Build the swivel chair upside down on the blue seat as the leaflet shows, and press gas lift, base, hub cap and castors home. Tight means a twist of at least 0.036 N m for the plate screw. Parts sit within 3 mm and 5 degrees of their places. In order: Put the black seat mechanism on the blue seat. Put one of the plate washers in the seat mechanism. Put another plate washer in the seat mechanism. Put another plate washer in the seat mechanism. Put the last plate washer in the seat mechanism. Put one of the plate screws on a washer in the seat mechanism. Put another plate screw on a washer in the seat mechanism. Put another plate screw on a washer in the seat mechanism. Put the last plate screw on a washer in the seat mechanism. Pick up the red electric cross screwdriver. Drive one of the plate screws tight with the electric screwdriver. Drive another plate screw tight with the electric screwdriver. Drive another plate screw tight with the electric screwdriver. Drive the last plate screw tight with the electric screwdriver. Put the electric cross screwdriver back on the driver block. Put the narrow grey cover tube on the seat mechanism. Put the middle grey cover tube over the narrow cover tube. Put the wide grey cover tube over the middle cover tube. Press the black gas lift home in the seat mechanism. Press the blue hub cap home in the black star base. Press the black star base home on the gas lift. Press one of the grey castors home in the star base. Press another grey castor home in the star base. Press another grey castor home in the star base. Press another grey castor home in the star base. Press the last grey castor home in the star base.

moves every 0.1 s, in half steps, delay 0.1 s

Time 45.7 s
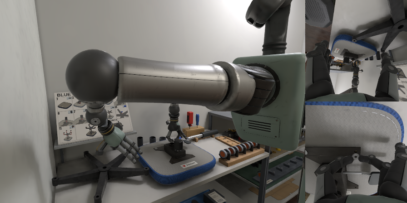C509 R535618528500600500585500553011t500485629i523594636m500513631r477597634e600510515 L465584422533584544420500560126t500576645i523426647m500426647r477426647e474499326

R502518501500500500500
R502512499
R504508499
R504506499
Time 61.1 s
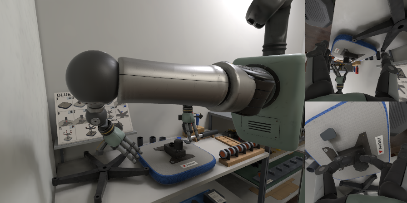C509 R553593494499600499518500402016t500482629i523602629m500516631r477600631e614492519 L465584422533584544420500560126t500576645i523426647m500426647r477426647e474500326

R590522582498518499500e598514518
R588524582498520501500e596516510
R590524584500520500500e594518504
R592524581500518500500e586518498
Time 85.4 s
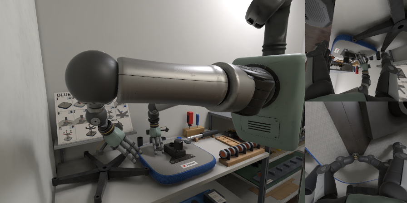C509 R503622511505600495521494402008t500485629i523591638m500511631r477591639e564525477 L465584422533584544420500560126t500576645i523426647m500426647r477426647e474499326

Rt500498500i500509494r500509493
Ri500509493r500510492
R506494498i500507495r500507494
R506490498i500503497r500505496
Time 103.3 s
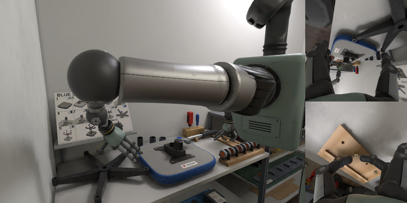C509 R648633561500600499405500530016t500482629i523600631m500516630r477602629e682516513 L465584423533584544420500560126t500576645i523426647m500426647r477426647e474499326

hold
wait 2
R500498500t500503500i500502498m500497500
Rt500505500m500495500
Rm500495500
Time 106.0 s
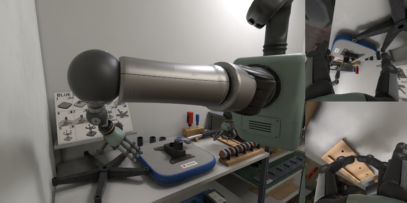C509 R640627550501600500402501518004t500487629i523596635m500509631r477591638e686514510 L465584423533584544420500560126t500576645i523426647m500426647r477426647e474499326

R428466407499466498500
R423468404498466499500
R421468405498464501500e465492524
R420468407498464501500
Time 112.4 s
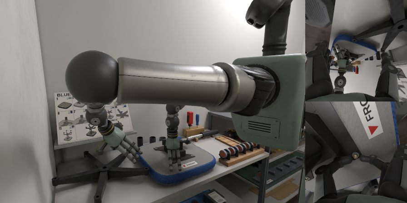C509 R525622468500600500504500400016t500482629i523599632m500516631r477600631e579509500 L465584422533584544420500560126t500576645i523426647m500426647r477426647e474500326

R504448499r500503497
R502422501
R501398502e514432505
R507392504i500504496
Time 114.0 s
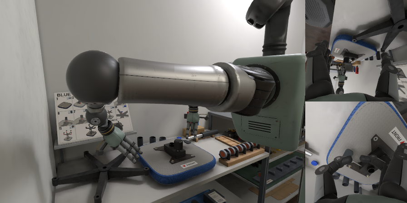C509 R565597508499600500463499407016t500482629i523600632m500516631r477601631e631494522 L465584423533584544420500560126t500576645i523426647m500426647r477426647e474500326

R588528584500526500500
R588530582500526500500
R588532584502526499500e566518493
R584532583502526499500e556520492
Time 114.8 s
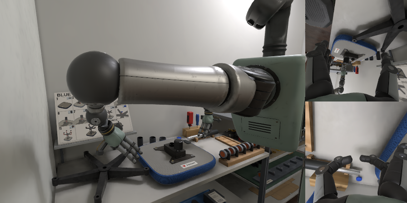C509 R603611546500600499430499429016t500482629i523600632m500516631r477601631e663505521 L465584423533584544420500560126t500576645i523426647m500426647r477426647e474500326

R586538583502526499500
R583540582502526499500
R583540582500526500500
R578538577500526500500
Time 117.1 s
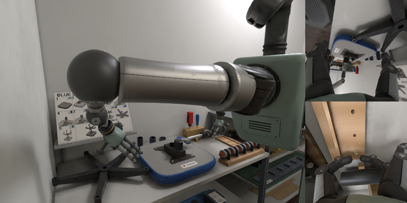C509 R639630582500600500408500462016t500482629i523600632m500516631r477601631e659518521 L465584423533584544420500560126t500576645i523426647m500426647r477426647e474499326

R499512498
R501514498
R501510498
R499506498
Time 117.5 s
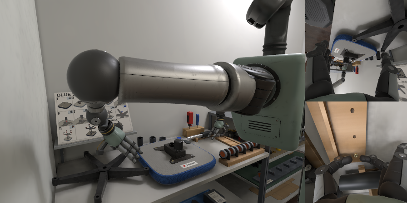C509 R639634582500600500408500462016t500482629i523600632m500516631r477601631e658520521 L465584423533584544420500560126t500576645i523426647m500426647r477426647e474499326

hold
R501500498
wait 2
Rt500502500i500503497m500498500r500502498
Rt500505500m500495500
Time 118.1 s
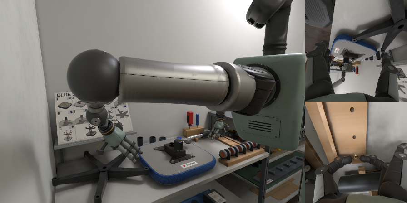C509 R639634582500600500408500462016t500482629i523600632m500516631r477601631e658521521 L465584423533584544420500560126t500576645i523426647m500426647r477426647e474499326

Rt500505500m500495500
Rt500504500i500503497m500495500
Rt500504500m500495500
Rt500504500m500495500
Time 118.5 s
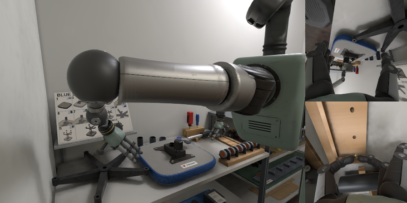C509 R639634582500600500408500462006t500487629i523599632m500510631r477600632e658521521 L465584423533584544420500560126t500576645i523426647m500426647r477426647e474499326

Rt500499499m500499499
Rt500500498i500502498m500497497r500501499
Ri500500499r500499501
Rt500503499i500499501m500496499r500498502
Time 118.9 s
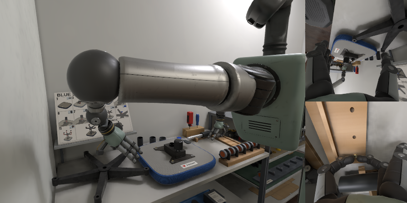C509 R639634582500600500408500462005t500486629i523598633m500509630r477599632e658521521 L465584423533584544420500560126t500576645i523426647m500426647r477426647e474499326

hold
Ri500500499m500497499r500498501
Rr500498501
Ri500499500m500496498r500499501
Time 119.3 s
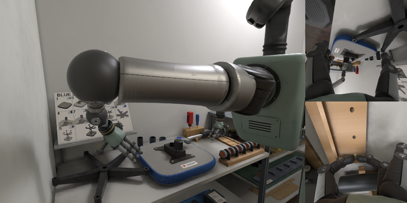C509 R639634582500600500408500462004t500487629i523596635m500509631r477596634e658520521 L465584423533584544420500560126t500576645i523426647m500426647r477426647e474499326

R499496498i500496503r500496503
R499494498
R499488498r500498501
R496482493500498500500r500499501
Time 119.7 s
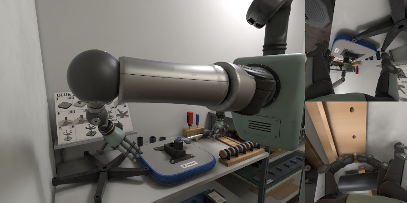C509 R639634582500600500408500462004t500487629i523592637m500509631r477593637e658520521 L465584423533584544420500560126t500576645i523426647m500426647r477426647e474499326

R484476479500492500500i500499501r500498501
R469472463500484500500
R451470440500476500500r500500499
R438470423500468500500r500500499
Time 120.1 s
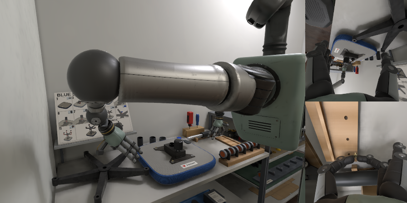C509 R634629576500600500411500454004t500487629i523591638m500509631r477590638e662516521 L465584423533584544420500560126t500576645i523426647m500426647r477426647e474499326

R427472412500464500500
R424474406500462500500e506480500
R421476405499462502500
R421478405498462501500
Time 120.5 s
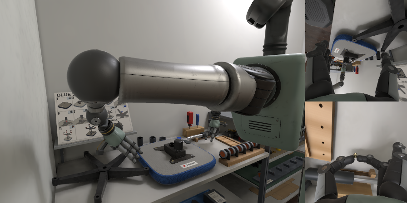C509 R618623557500600501427501431004t500487629i523591638m500509631r477591637e668511519 L465584423533584544420500560126t500576645i523426647m500426647r477426647e474500326

R421482405498460501500
R421484405498460501500
R421484405500462500500e450490515
R421486403500462500500e436488517
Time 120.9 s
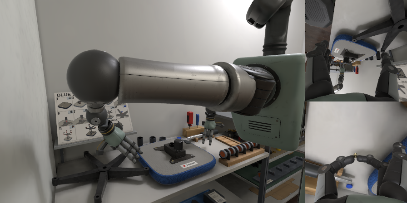C509 R600619536500600500451500413004t500487629i523591638m500509631r477591637e664510521 L465584423533584544420500560126t500576645i523426647m500426647r477426647e474500326

R421488405498462501500e430492516
R419490405498462501500e421496514
R421492405498462501500e409498509
R424494406500462500500e406500506
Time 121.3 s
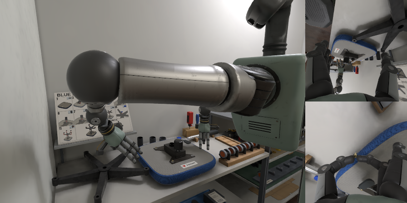C509 R583617515500600500478500402004t500487629i523591638m500509631r477591637e648508524 L465584423533584544420500560126t500576645i523426647m500426647r477426647e474500326

R421494405501460502500e398504498
R422498407499462502500e392504489
R430500415498466501500
R440500429498472501500
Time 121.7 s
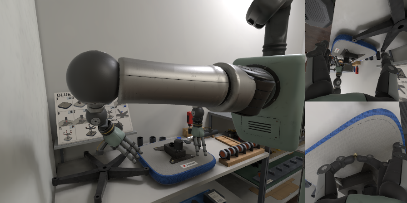C509 R565617495500600500507500400004t500487629i523591638m500509631r477591637e626508523 L465584423533584544420500560126t500576645i523426647m500426647r477426647e474500326

R457502447498478501500
R478500471501488502500
R493498487501494502500
hold
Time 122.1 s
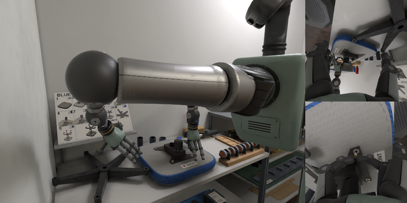C509 R557617485500600500521500402004t500487629i523591638m500509631r477591637e612510520 L465584422533584544420500560126t500576645i523426647m500426647r477426647e474500326

R502500499
hold
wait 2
R502498501
R505498503
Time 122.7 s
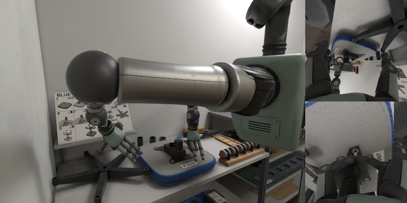C509 R557617484499600500521500402004t500487629i523591638m500509631r477591637e611510520 L465584422533584544420500560126t500576645i523426647m500426647r477426647e474500326

hold
hold
hold
R502504499
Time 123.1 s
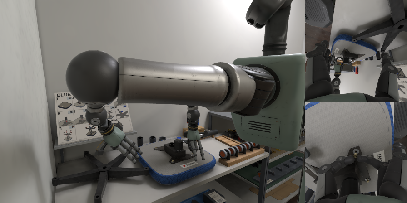C509 R557617485499600500521500402004t500487629i523591638m500509631r477591637e612510520 L465584422533584544420500560126t500576645i523426647m500426647r477426647e474500326

R502508499
R502508499
R502508499
R501506498
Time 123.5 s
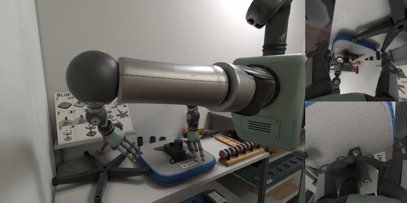C509 R557619485499600500521500402004t500487629i523591638m500509631r477591637e612511520 L465584422533584544420500560126t500576645i523426647m500426647r477426647e474500326

R502504499
R502504499
R502506499
R502508499
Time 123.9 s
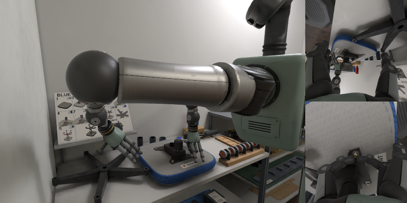C509 R557620485499600500521500402004t500487629i523591638m500509631r477591637e611512519 L465584422533584544420500560126t500576645i523426647m500426647r477426647e474500326

R502508499
hold
R504506499
hold
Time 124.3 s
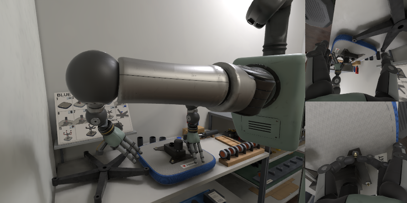C509 R557621485499600500521500402004t500487629i523591638m500509631r477591637e611512519 L465584422533584544420500560126t500576645i523426647m500426647r477426647e474500326

hold
Rt500502499m500497499r500500501
Rt500501500m500499500r500500501
Rt500499500m500501500r500499500
Rr500499500
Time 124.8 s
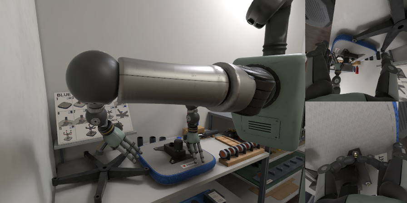C509 R557621485499600500521500402005t500487628i523591638m500510631r477591638e611512519 L465584422533584544420500560126t500576645i523426647m500426647r477426647e474500326

Rt500498500m500501500
Rm500502500
Rt500496500m500504500
Rt500494500m500505500
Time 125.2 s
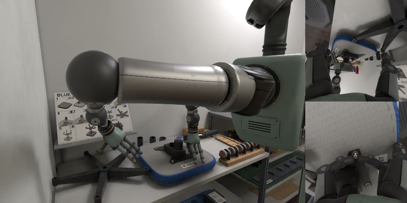C509 R557622485499600500521500402007t500486628i523591638m500511630r477590638e611513519 L465584422533584544420500560126t500576645i523426647m500426647r477426647e474500326

Rt500496500i500502499r500503498
Rt500499500i500507495r500507495
Ri500508494r500509494
R502496499r500508494
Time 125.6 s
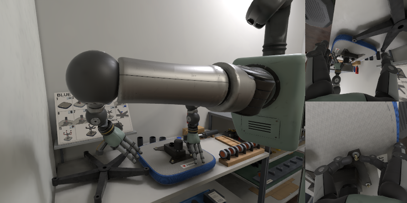C509 R557622484499600500521500402016t500482628i523594637m500515630r477593636e611513519 L465584422533584544420500560126t500576645i523426647m500426647r477426647e474500326

R502492499i500504496r500506496
R502482499t500500501i500504496r500504497
R502472499
R502464499i500502498
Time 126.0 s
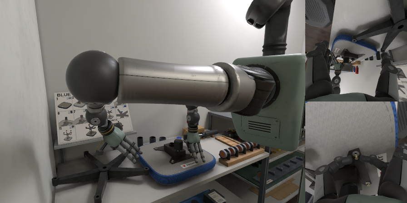C509 R557620484499600500521500402016t500482628i523598633m500516631r477602629e611512519 L465584422533584544420500560126t500576645i523426647m500426647r477426647e474500326

R502462501r500501499e500472500 Le499500502
R502470501
R502482499i500502498
R502490499
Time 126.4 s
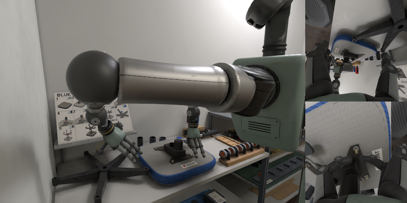C509 R557613484499600500521500402016t500482629i523597634m500516631r477601631e612507520 L465584422533584544420500560126t500576645i523426647m500426647r477426647e474500326

Ri500503497
hold
R502500499i500505496
Ri500509492
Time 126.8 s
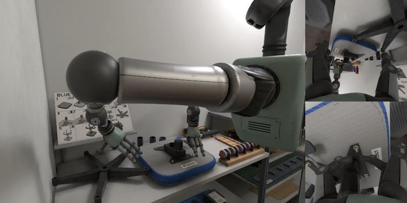C509 R557612485499600500521500402016t500482629i523595636m500516631r477601631e612506520 L465584422533584544420500560126t500576645i523426647m500426647r477426647e474500326

Rt500494507i500505496m500507507
Rt500478515i500493505m500525516
Rt500457517i500481512m500539517
Rt500451510i500477513m500545509
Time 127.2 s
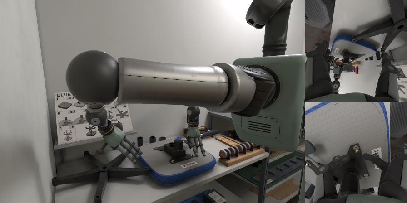C509 R557612484499600500521500402042t500471640i523595635m500531643r477601631e612506520 L465584422533584544420500560126t500576645i523426647m500426647r477426647e474500326

Ri500482509
Rm500519498
Rt500490497m500510498
hold
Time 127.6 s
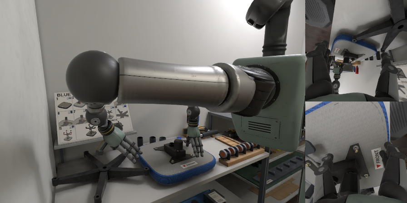C509 R557612484499600500521500402124t500428646i523575646m500570648r477601631e612506520 L465584422533584544420500560126t500576645i523426647m500426647r477426647e474500326

hold
Ri500505498
Ri500514493
Ri500514493
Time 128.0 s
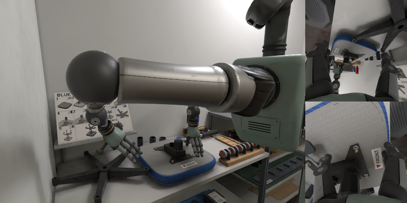C509 R557612484499600500521500402126t500425645i523576646m500573647r477601631e612506520 L465584422533584544420500560126t500576645i523426647m500426647r477426647e474500326

Ri500521486
Ri500518487
Ri500512491
Ri500506495
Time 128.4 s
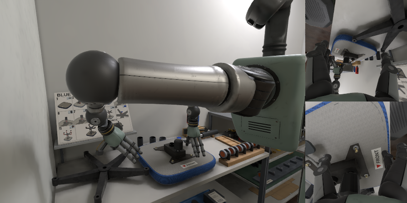C509 R557612484499600500521500402126t500425645i523599632m500573647r477601631e612506520 L465584422533584544420500560126t500576645i523426647m500426647r477426647e474500326

hold
Rt500503500m500499500
Rt500506500m500495500
Rt500509500m500492500
Rt500510500m500490500
Rt500510500m500490500
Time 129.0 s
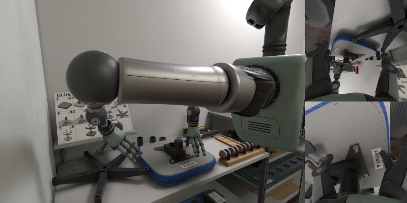C509 R557612484499600500521500402117t500432645i523602629m500567647r477601631e612506520 L465584422533584544420500560126t500576645i523426647m500426647r477426647e474500326

Rt500509500m500490500
Rt500507500m500490500
Rt500506500m500490500
Rt500506500m500489500
